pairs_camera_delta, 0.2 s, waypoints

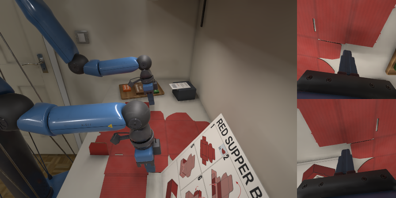R 7 227 538, 18 83 52, 2 -53 85, 0. L 17 18 889, 18 86 48, 2 -49 87, 0. Base. Camera 518, -1 -86 -51

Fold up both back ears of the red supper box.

R: position x=+10 y=+5 z=-2 rotation rx=-1.7 ry=+0.2 rz=-0.4 | L: position x=+10 y=+2 z=+5 rotation rx=+1.7 ry=+0.2 rz=-0.4
